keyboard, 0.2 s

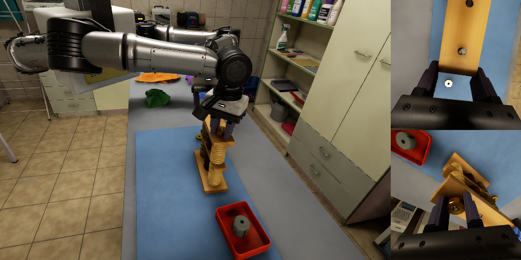R 87 323 458, 0 100 0, -86 0 50, 28. L 58 346 621, 9 87 -49, -98 0 -18, 57. Camera 553, 3 58 81, 100 -5 0

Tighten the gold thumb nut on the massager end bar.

R> a1 w1 e21 z11
